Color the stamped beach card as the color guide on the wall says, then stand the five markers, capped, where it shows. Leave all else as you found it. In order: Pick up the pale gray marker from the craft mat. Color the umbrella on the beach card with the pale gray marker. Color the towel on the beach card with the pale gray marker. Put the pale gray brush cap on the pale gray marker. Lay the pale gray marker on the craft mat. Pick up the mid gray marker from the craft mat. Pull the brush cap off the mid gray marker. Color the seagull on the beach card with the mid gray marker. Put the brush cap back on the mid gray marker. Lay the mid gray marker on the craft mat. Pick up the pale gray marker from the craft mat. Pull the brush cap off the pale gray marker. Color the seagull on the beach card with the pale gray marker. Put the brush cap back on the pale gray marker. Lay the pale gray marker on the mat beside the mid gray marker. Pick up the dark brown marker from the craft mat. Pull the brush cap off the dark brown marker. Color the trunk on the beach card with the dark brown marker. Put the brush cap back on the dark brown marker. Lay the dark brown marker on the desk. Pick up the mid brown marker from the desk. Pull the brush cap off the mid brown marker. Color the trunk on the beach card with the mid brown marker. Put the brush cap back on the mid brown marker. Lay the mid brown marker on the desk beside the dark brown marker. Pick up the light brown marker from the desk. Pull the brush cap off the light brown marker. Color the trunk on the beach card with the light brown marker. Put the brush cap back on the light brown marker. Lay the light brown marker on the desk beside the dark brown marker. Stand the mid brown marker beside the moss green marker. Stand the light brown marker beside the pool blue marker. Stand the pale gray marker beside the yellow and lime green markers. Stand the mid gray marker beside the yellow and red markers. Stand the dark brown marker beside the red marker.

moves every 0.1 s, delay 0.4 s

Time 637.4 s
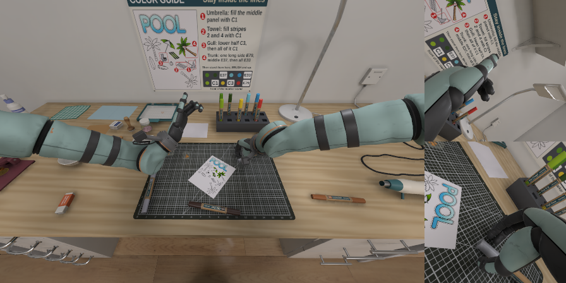C544 R528604334498600499468500595030t513518604i520560605m505561605e590521278 L494553333589456495499509400000t554419567i519443583m504441587e411527282 E500523

R500487499500499500500i500501500m500501500 L492490497501501500500
R497478498500498500500 L484483496
R491471497500496500500 L476476495501501499500e477494485
R474473494499487500500 L469468492502501499500e470493479
R456479491499479500500 L464465492503501499500e466494473
R448485486499475500500 L466468494503502499500e474494476
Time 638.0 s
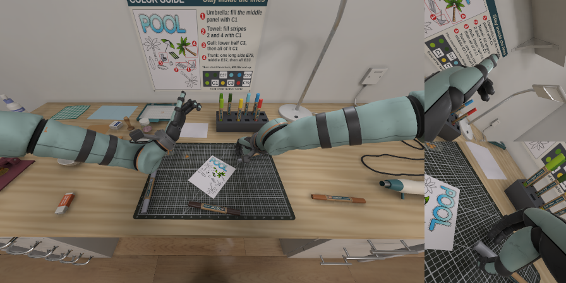C544 R528601334498600499467500594030t513518604i520560605m505561605e591519277 L492551333589456494498510400000t554419567i519443583m504441587e409526281 E500523

R446490480499473501500 L472473495e483491480
R447494475500473502500 L483480495e490495487
R448497471500474501500 L491487496
R449498468500474501500 L496493498501500500500
R451500466501474501500e472516512
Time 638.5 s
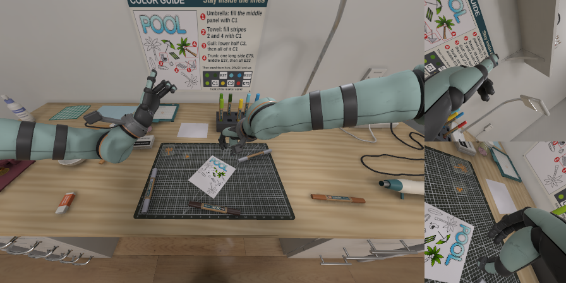C544 R511589331499600497441502581031t513518604i520561605m506561605e583514279 L476535330589455490496513401000t554419567i519443583m504441587e394521268 E500523

R452502465501475501500
R453503463501476501500
R456504464501478501500
R459504466501479501500
R466504470501482501500
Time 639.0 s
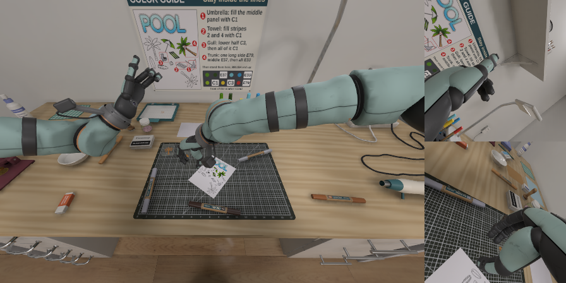C544 R481588315500600497409501542031t513518604i520561605m506561605e569519285 L470530329589455490496514401000t554419567i519443583m504441587e390519262 E500523

R473503475501486501500
R482502483501491501500
R490500490501495500500
R497499495500498500500e494503500
R500499498e499501500
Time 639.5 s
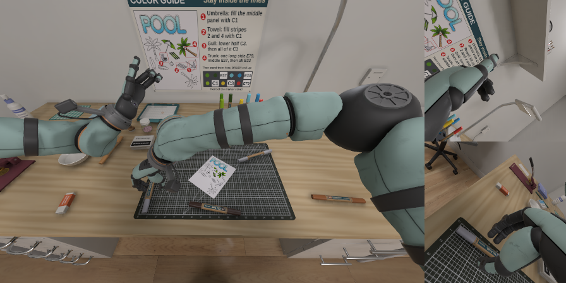C544 R458591297500600499400500502031t513518604i520561605m506561605e551529289 L470530329589455490496514401000t554419567i519443583m504441587e390519263 E500523

R501498499
L501498499
hold
hold
hold
